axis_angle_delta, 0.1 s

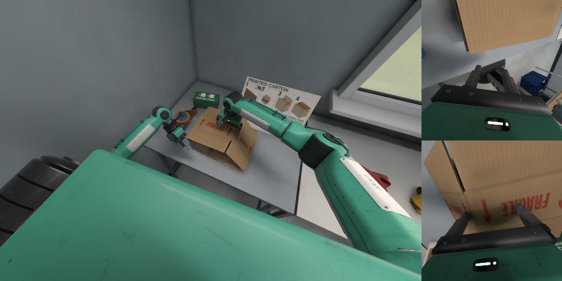R 612 111 939, 1 2 -100, 12 99 2, 110. L 439 289 926, -11 -50 -86, -34 -80 50, 50. Base. Camera 118 26 1567, 52 20 -83, 36 -93 0

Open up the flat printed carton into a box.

right position: 0.0 0.0 -0.9; rotation: -0.99 0.16 -0.01 0.9; gripper: 11.0
left position: -0.2 -2.5 0.9; rotation: 0.38 -0.11 0.92 14.2
base: 0.0 0.0 0.0
